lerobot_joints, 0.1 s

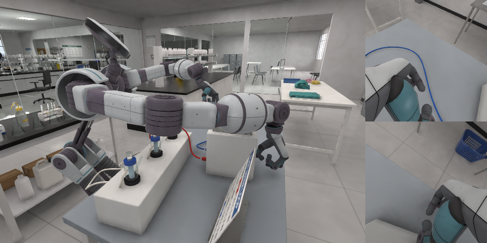R joints 120 36 -96 65 -92 81 -129, 885 -253 894, -49 18 -85, 80 -30 -52, 5, tips 27 41 129, 26 79 136, 9 54 93. L joints 134 60 -97 123 -101 69 -66, 675 144 1047, -3 -60 -80, -77 -49 40, 19, tips 25 -31 133, 25 -86 135, 9 -54 93. Torso joints 393. Base. Camera 594 -1017 1360, -8 94 -33, 100 8 -2
{"right_j1.pos": 119.9, "right_j2.pos": 35.6, "right_j3.pos": -95.6, "right_j4.pos": 65.0, "right_j5.pos": -92.5, "right_j6.pos": 80.8, "right_j7.pos": -129.3, "right_grip.pos": 4, "right_thumb_x.pos": 26.8, "right_thumb_y.pos": 41.3, "right_thumb_z.pos": 129.3, "right_index_x.pos": 26.1, "right_index_y.pos": 79.4, "right_index_z.pos": 135.6, "right_middle_x.pos": 8.7, "right_middle_y.pos": 54.4, "right_middle_z.pos": 92.8, "left_j1.pos": 133.7, "left_j2.pos": 60.4, "left_j3.pos": -96.6, "left_j4.pos": 123.3, "left_j5.pos": -101.2, "left_j6.pos": 68.9, "left_j7.pos": -66.3, "left_grip.pos": 16, "left_thumb_x.pos": 24.6, "left_thumb_y.pos": -30.6, "left_thumb_z.pos": 133.2, "left_index_x.pos": 25.4, "left_index_y.pos": -86.1, "left_index_z.pos": 135.3, "left_middle_x.pos": 8.7, "left_middle_y.pos": -54.1, "left_middle_z.pos": 92.7, "t1.pos": 393.4, "forward.pos": 0.0, "left.pos": 0.0, "turn_left.pos": 0.0}

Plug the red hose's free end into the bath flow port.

{"right_j1.pos": 123.1, "right_j2.pos": 36.2, "right_j3.pos": -95.9, "right_j4.pos": 66.3, "right_j5.pos": -92.7, "right_j6.pos": 81.7, "right_j7.pos": -129.0, "right_grip.pos": 16, "right_thumb_x.pos": 24.8, "right_thumb_y.pos": 26.3, "right_thumb_z.pos": 132.3, "right_index_x.pos": 26.1, "right_index_y.pos": 79.3, "right_index_z.pos": 135.6, "right_middle_x.pos": 8.6, "right_middle_y.pos": 54.3, "right_middle_z.pos": 92.8, "left_j1.pos": 133.0, "left_j2.pos": 67.2, "left_j3.pos": -97.3, "left_j4.pos": 121.8, "left_j5.pos": -99.5, "left_j6.pos": 63.4, "left_j7.pos": -82.4, "left_grip.pos": 16, "left_thumb_x.pos": 25.3, "left_thumb_y.pos": -30.6, "left_thumb_z.pos": 133.3, "left_index_x.pos": 25.2, "left_index_y.pos": -86.7, "left_index_z.pos": 134.9, "left_middle_x.pos": 8.7, "left_middle_y.pos": -53.8, "left_middle_z.pos": 92.6, "t1.pos": 396.4, "forward.pos": -0.3, "left.pos": 0.1, "turn_left.pos": 0.0}
